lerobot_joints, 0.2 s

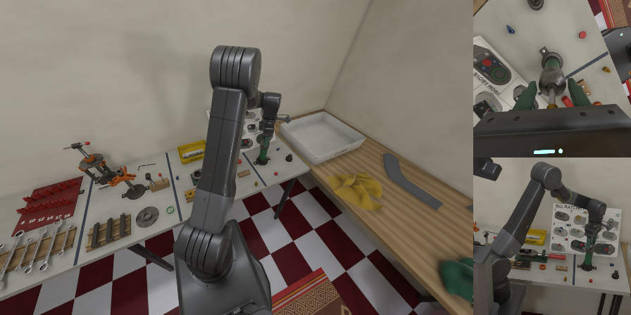R joints 40 45 71 0 64 -104, 473 -416 163, 0 0 -100, -90 44 0, 56. Torso joints 474. Camera -78 -32 719, 64 -25 -72, -36 -93 0
{"j1.pos": 39.5, "j2.pos": 45.1, "j3.pos": 70.7, "j4.pos": 0.4, "j5.pos": 63.7, "j6.pos": -103.6, "grip.pos": 51, "t1.pos": 473.6}

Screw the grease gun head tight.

{"j1.pos": 39.6, "j2.pos": 45.1, "j3.pos": 70.6, "j4.pos": 0.4, "j5.pos": 63.9, "j6.pos": -114.5, "grip.pos": 51, "t1.pos": 473.5}
